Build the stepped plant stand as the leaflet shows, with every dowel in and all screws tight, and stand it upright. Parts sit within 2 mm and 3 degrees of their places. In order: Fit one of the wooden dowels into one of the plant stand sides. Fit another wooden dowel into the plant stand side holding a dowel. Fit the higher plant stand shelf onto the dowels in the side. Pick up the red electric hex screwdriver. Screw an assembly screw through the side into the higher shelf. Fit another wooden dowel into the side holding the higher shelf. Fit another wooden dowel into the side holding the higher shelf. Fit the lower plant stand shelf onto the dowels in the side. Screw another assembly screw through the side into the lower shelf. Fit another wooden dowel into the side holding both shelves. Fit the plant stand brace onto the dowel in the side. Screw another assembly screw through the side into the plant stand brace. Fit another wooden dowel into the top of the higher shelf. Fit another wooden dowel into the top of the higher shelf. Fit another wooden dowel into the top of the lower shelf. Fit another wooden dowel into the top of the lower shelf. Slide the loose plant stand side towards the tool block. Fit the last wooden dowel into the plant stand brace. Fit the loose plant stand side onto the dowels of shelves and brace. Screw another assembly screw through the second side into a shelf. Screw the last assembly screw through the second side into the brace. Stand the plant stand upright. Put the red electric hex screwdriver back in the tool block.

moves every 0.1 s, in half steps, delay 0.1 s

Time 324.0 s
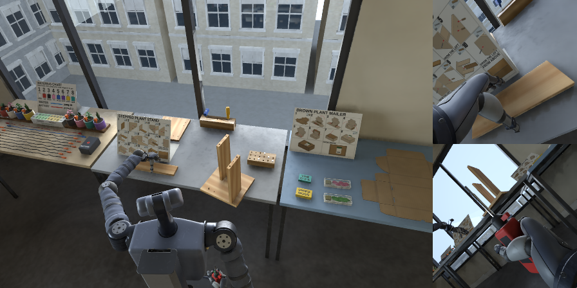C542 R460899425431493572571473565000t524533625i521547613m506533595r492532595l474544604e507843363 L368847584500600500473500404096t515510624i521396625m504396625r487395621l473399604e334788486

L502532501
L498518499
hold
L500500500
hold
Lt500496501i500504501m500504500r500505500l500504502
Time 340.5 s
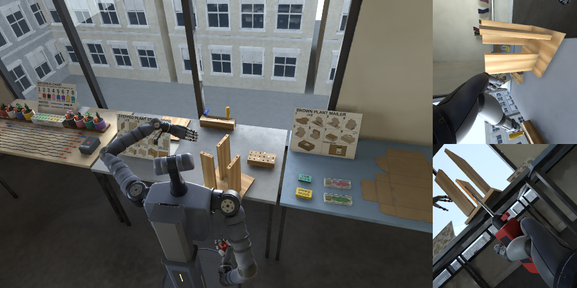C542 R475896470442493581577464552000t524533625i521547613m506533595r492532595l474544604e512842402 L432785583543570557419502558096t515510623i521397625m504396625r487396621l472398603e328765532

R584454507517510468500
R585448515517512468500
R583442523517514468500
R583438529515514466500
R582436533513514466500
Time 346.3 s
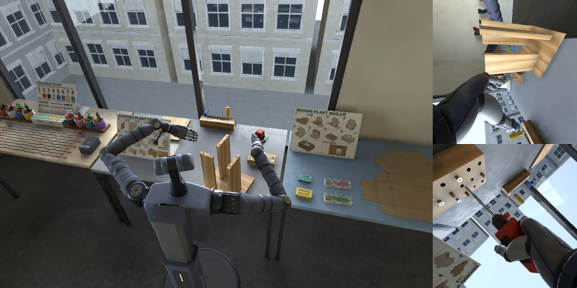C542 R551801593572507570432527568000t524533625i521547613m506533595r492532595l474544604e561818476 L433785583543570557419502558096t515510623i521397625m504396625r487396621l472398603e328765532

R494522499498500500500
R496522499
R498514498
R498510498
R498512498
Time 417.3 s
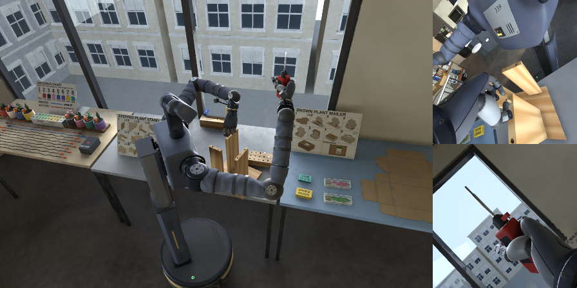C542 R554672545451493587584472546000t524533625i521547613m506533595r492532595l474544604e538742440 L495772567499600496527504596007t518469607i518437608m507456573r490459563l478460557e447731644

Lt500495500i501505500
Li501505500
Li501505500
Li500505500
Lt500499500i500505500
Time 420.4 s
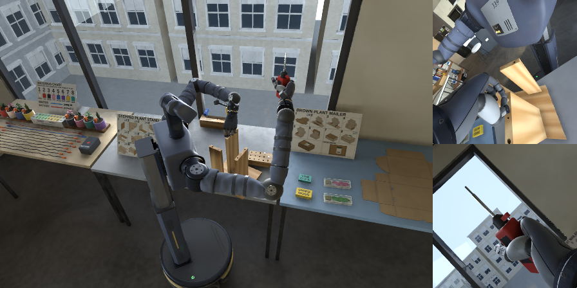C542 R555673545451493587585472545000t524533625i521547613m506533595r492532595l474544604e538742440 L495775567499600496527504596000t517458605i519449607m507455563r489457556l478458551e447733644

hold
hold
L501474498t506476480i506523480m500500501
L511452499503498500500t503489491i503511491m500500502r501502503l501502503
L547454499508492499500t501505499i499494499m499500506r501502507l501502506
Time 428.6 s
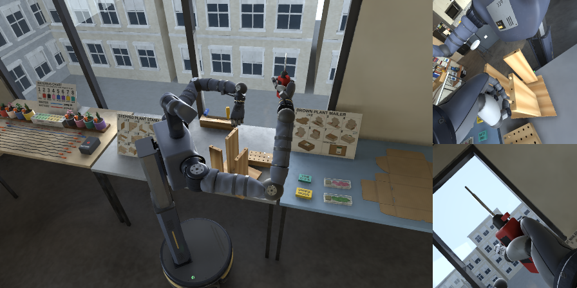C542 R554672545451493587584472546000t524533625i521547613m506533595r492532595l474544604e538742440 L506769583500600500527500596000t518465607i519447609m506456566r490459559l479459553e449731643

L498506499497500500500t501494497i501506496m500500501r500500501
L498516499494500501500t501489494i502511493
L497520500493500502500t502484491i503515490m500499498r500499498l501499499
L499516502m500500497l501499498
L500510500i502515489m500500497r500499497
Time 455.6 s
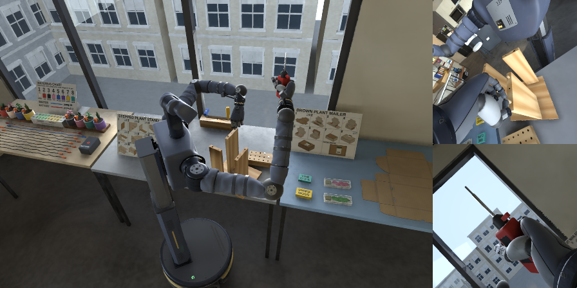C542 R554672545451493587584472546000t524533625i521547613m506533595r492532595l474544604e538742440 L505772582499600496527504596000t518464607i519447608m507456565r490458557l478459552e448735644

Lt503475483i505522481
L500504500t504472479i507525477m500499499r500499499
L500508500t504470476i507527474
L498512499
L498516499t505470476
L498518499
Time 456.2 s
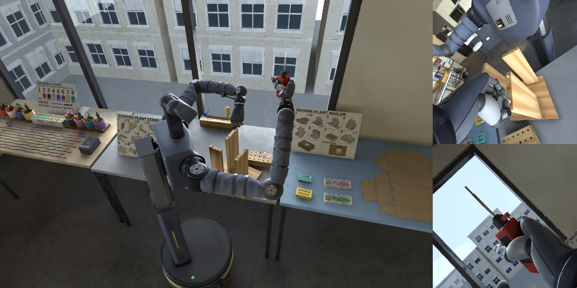C542 R554672545451493587584472546000t524533625i521547613m506533595r492532595l474544604e538742440 L505773583499600496527504596000t518463607i519446608m507455563r490457556l478458551e448735644

L500520497
L500522497
L498524499
hold
hold
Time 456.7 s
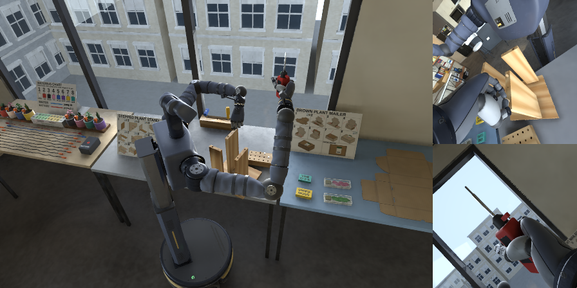C542 R554672545451493587584472546000t524533625i521547613m506533595r492532595l474544604e538742440 L505775583500600496527504596000t518463606i519445608m507455563r490457556l478458551e448736644

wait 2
L498512496t502482489i504518488
L498508496t500498499i500502499
L500502497t500501500i500499500
L500500497t500503500i500497500
L498496499t500504500i500495500
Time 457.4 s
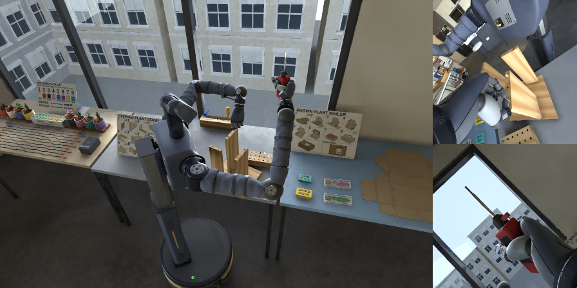C542 R555672545451493587584472545000t524533625i521547613m506533595r492532595l474544604e538742440 L505775583499600496527504596000t518464606i519445608m507455563r490457556l478458551e448736644

L498492499t500506501i499492500m500501502r500501502l500501501
L500488503t500504500i499494500m500501506r500502503
L502484504t500501500m500502507r500503505l501502505
L500488503m500501507r500501506l500501504
Lm500500506l500501503
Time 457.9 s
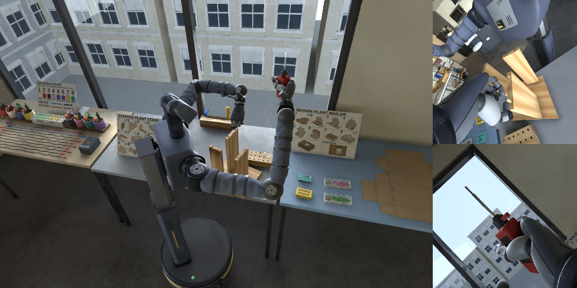C542 R555672545451493587584472545000t524533625i521547613m506533595r492532595l474544604e538742440 L506772583499600496527504596007t518469606i518437608m507457570r490460561l478460555e448735644

Lr500500504l500500502
hold
Lt499496500i500504500m500500501r500500502l501500503
Lt500495500i501505500r500500501
Lr500500501
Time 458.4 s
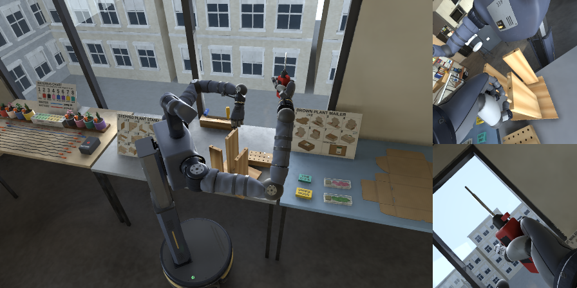C542 R555672545451493587584472546000t524533625i521547613m506533595r492532595l474544604e538742440 L505772583499600496527504596003t517466606i518440608m507456574r490460566l479461559e448735644

Li501505500
Li500505500
Lt500499500i500505500
Lt499498500i500505499
Lt500497500
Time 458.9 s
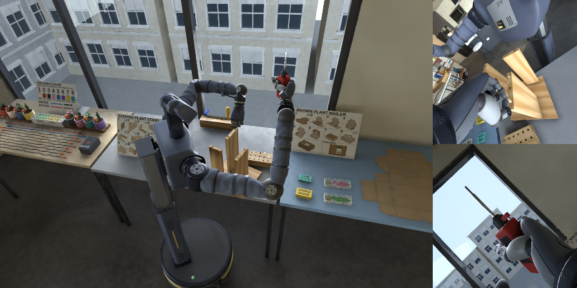C542 R555672545451493587584472546000t524533625i521547613m506533595r492532595l474544604e538742440 L505772583499600496527504596000t518463606i519447608m507457574r490460566l479461559e448735644

Lt500497500
Lt500496500i500501500
Lt500496500
Lt500498499i500503499
Lm500500498r500500497l500500498
Lt501498498i501504498m500500497
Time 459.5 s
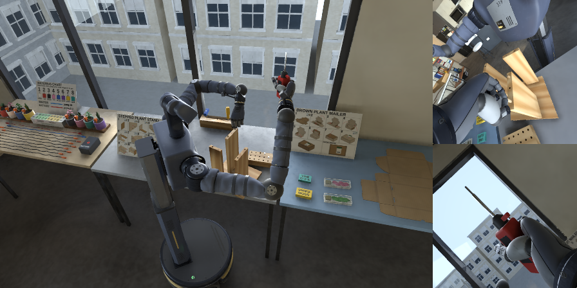C542 R555672545451493587584472545000t524533625i521547613m506533595r492532595l474544604e538742440 L505772583499600496527504596000t517460607i519448608m507457574r490460566l479461559e448735644

L498504499m500500497r500500497l500500497
L498510499m500500497r500500497
L499512502t500498499i500502499m500500497r500499498l500499498
L499512502r500499498
L499514502t502487492i503512492
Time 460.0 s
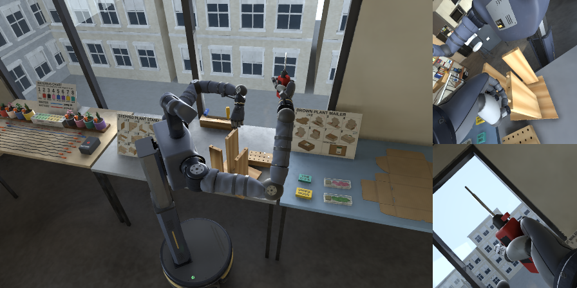C542 R554672545451493587584472545000t524533625i521547613m506533595r492532595l474544604e538742440 L505773583499600496527504596000t518460606i519449607m507456569r490459562l478460555e448736644

L499520502t504477484i505521484m500500499r500499499
L499524502t506471477i507525477m500500497r500499497l500500498
L500526500
L500532500i506525478m500500497l501499498
L500534500m500499498r500499498l501499498
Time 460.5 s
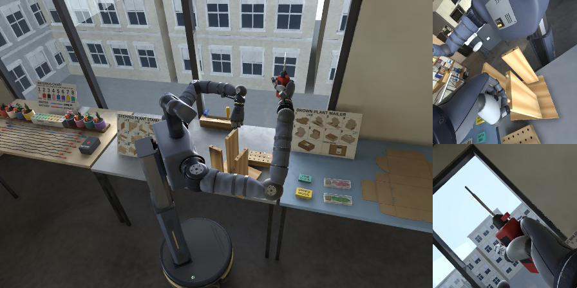C542 R554672545451493587584472545000t524533625i521547613m506533595r492532595l474544604e538742440 L505774583500600496527504596000t517459604i520449606m507456566r490458558l478459553e448736644

L499536502m500499498r499499498
L499538502m500499498l500499498
L499542502i506525479
L499544502t505473479r500500499
L503500503500500500500
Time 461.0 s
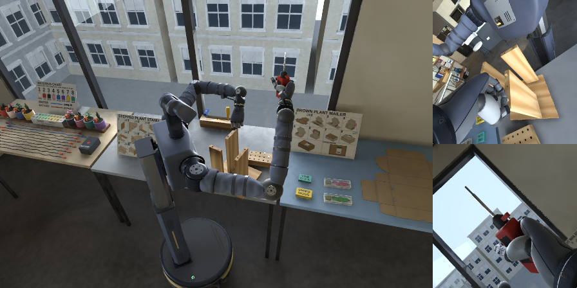C542 R554672545451493587584472545000t524533625i521547613m506533595r492532595l474544604e538742440 L505775583500600496526504596000t517459604i520448605m507455563r490457556l478458551e447737644

L502498501500500503500i506526480
Lt506474478i507526478
Lt506474477i507527477
R496498499
hold
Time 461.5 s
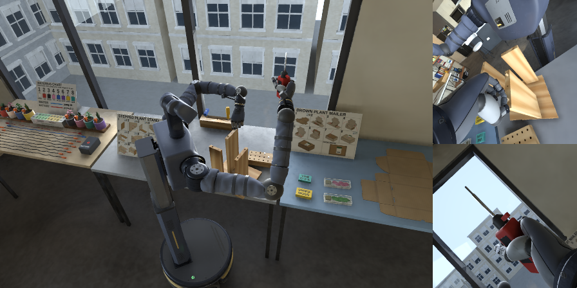C542 R554672545451493587584472546000t524533625i521547613m506533595r492532595l474544604e538742440 L506775583499600496526504596000t517457605i519448607m507455563r490457556l478458551e448737644

hold
L501476498502500501500t505476478i506525478
L510454500t503486490i503515489m500501503r500501502l501502502
L546462501506494502500t501502499i500498498m499501507r500502507l501503506
L581492501510486503500t500512501i498489501m499501511r500502506l501502508
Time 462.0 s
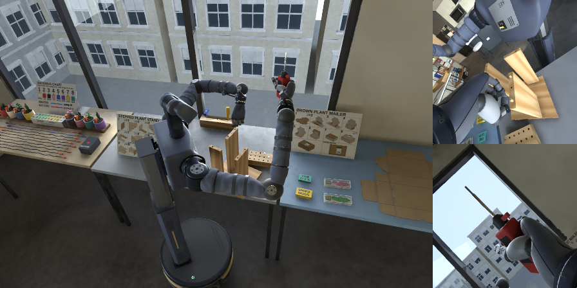C542 R554673546451493587584472545000t524533625i521547613m506533595r492532595l474544604e538742440 L508769583498600497526504597000t517457606i520448607m507456564r490458557l479459552e449735644

L586534502510480503500t500512501i498488501l500501506
L572568507509476502500t500510502m500501504r500500502
L548592513507476501500m500500501r500500502l500500502
L530600517504478498500r500500502
L522604518503480497500t500501500r500500502
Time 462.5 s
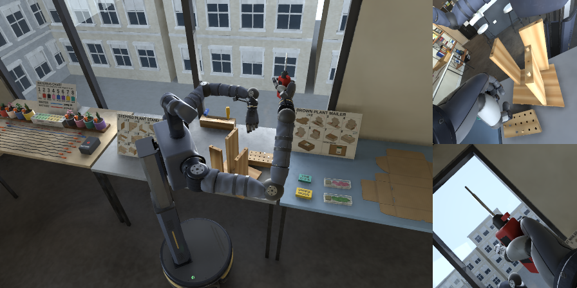C542 R555673545451493587585472545000t524533625i521547613m506533595r492532595l474544604e538742440 L527786586495600504505496600008t517469607i518436608m506457574r490460564l479461560e461739638

L523604519501482496500r500500502
L526604519500484497500e503540497
L529602521498484496500e508538493
L532600521498484496500e509546489
L536596522498482496500e513548484
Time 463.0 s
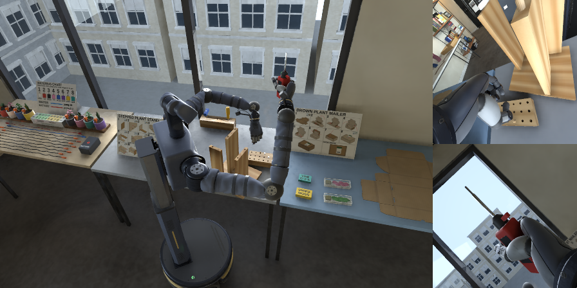C542 R555673545451493587585472545000t524533625i521547613m506533595r492532595l474544604e538742440 L534814591497600503489497599008t517470607i518436608m506457574r490460566l479461560e463751636

L542592524498482496500
L547588525498484496500
L545576521497488495500
L539558516498490496500
L521532509
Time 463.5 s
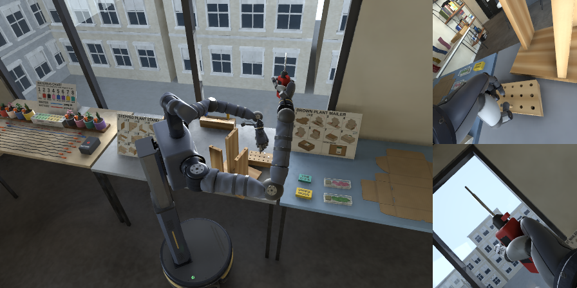C542 R555673545451493587585472545000t524533625i521547613m506533595r492532595l474544604e538742440 L546836597499600500476500597008t517470607i518436608m506457574r490460566l479461560e470763628

L506508502
hold
hold
hold
hold
hold
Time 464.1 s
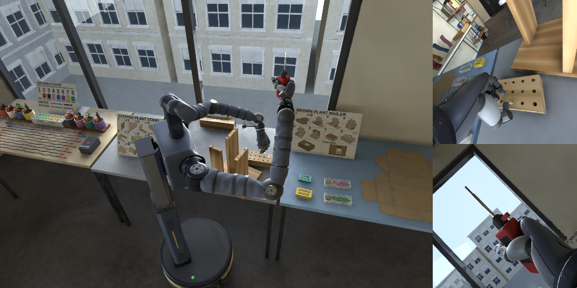C542 R555673545451493587584472545000t524533625i521547613m506533595r492532595l474544604e538742440 L547837598499600500475500597008t517470607i518436608m506457574r490460566l479461560e470764628

L500514500
L500528500
L498530499
L498524499
L498514499
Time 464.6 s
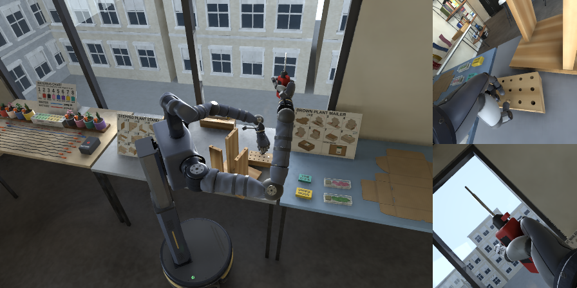C542 R555673545451493587584472546000t524533625i521547613m506533595r492532595l474544604e538742440 L547842598499600500475500597008t517470607i518436608m506457574r490460566l479461560e471766626

L500504500
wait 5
L500498500
hold
hold
hold
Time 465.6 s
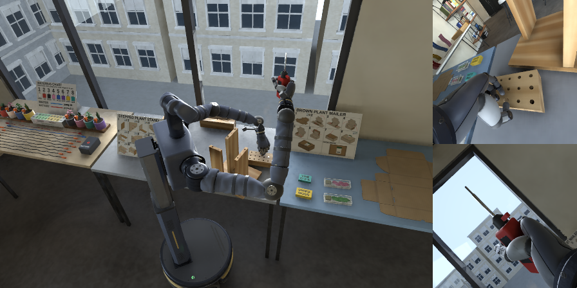C542 R555673545451493587584472545000t524533625i521547613m506533595r492532595l474544604e538742440 L547844598499600500475500597008t517470607i518436608m506457574r490460566l479461560e472767625

Lt500495500i500505500
hold
hold
Li501505500
Li501505500
Lt500499500i501505500
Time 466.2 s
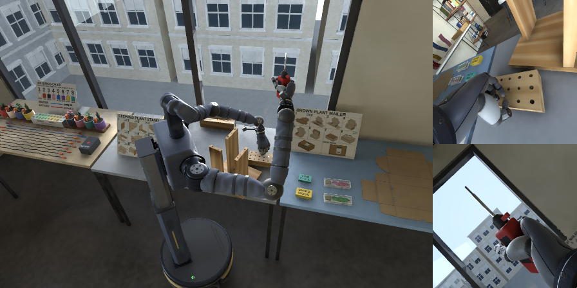C542 R555673545451493587584472546000t524533625i521547613m506533595r492532595l474544604e538742440 L547844598499600500475500597000t517465607i519443608m506457574r490460566l479461560e472767625

Lt500498500i500505500
Lt500497500i500505500
Lt500501499i500501499
Lt501498498i501503498m500500499r500500499l500500498
Lt501497497i501504497m500500497r500500497
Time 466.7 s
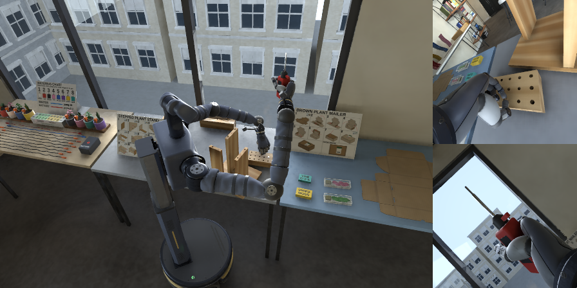C542 R555673545451493587584472545000t524533625i521547613m506533595r492532595l474544604e538742440 L547843598499600500475500597000t517465606i519446608m506457574r490460566l479461560e472767625

Li501503498l501500497
Lt500496498m500500497r500500497
Lt500497499i500502499m500500497r500500497l501499498
Lt500498499m500500497l500500498
Lr500499498
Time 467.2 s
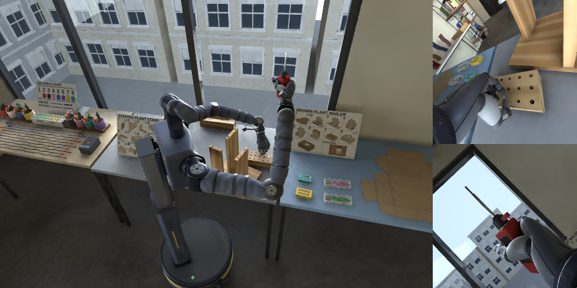C542 R555673545451493587584472545000t524533625i521547613m506533595r492532595l474544604e538742440 L547844598499600500475500597000t518464606i519446608m506457569r490460562l479460556e472767625

Lm500499499l500500499
hold
L500492500
L500476500
L500456500
